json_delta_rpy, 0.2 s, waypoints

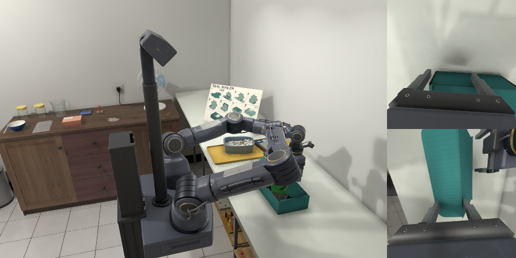R 504 -57 188, 23 0 -97, 97 0 23, 58. L 648 68 75, -1 0 -100, 0 -100 0, 100. Base. Camera -97 -1046 935, 19 88 -43, 97 -23 -4

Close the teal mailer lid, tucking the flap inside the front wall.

{"right": {"position": {"x": -0.1, "y": -0.2, "z": -0.3}}, "left": {"position": {"x": -4.6, "y": -52.3, "z": -6.1}, "rotation": {"roll": 0.0, "pitch": -0.4, "yaw": 0.0}}, "base": {"forward": 0.0, "left": 0.1, "turn_left": 0.0}}
